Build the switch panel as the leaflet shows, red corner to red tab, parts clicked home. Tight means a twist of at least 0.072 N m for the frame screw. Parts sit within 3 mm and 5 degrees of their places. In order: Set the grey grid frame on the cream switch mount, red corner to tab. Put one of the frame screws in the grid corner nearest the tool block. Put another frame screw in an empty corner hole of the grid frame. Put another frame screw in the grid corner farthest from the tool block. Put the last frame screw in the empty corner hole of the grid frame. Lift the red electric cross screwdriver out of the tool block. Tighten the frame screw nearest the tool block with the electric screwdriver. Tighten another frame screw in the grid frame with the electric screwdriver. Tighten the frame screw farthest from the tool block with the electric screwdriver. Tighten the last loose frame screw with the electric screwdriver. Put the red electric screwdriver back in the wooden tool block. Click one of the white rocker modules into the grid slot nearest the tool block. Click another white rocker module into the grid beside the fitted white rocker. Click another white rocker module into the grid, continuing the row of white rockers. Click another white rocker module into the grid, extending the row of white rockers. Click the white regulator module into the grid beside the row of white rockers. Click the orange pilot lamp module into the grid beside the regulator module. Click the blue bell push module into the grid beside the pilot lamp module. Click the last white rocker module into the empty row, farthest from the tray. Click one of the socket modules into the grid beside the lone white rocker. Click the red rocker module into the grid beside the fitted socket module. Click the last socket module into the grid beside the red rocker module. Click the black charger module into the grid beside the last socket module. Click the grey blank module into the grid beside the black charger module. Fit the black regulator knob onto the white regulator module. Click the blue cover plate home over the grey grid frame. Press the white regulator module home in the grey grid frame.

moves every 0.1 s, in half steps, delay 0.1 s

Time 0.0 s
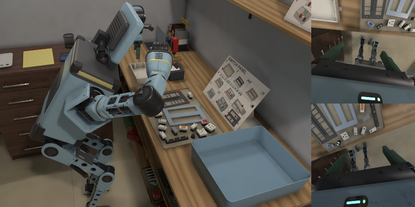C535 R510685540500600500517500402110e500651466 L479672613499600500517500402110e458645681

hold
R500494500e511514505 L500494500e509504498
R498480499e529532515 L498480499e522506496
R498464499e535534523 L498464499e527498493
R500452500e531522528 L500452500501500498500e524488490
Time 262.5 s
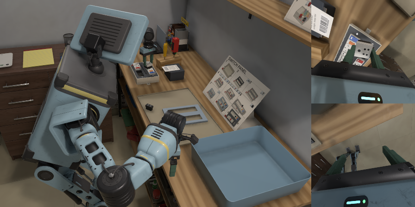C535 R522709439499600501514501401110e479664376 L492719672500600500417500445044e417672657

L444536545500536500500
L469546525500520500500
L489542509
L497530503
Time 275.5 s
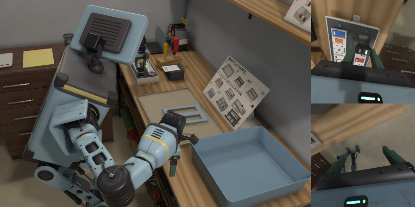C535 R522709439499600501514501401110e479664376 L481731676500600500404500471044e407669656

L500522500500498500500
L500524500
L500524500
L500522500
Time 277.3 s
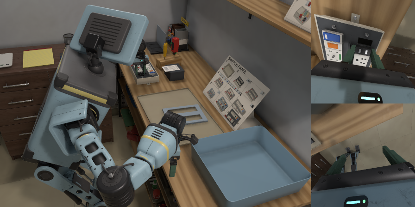C535 R522709439499600501514501401110e479664376 L481741675501600500405501470044e408670656

hold
L500498500
hold
L500500500
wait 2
L500500500501500502510
L500500500501500502507
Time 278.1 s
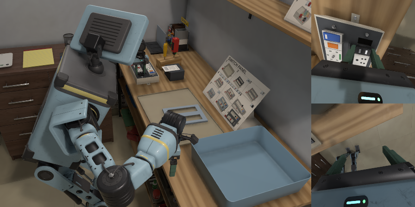C535 R522709439499600501514501401110e479664376 L481741675501600500405501470044e408670656

hold
hold
hold
hold
L500488500
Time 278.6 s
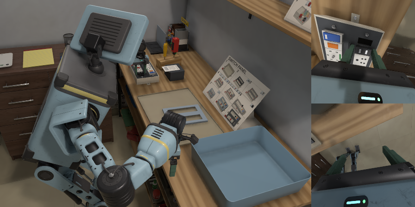C535 R522709439499600501514501401110e479664376 L481741676500600500405500470051e409670656

L499474498
L501460493500502500500
L507450481500504500503
L521452453500510500500
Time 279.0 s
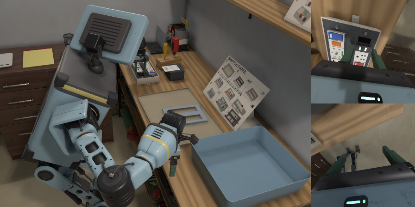C535 R522709439499600501514501401110e479664376 L481734674500600500404500471052e408669656

L532464424500518500500
L542480402500526500500
L547490389498532501500
L547496385498536501500
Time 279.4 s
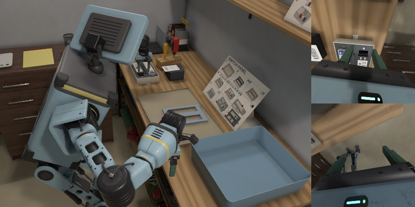C535 R522709439499600501514501401110e479664376 L488727656500600501401500486054e411670656

L549500384500536500500
L549502384500536500500
L548502382498534501500e583524495
L549500384498534501500
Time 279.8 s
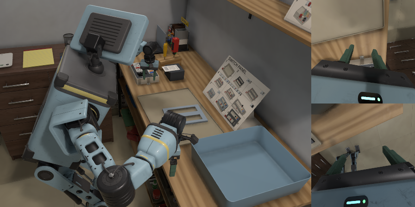C535 R522709439499600500514501401110e479664376 L499727630500600501401500514054e424676656

L549500384499534498500
L546502383497536499500
L546502383498536501500
L547500385500534500500
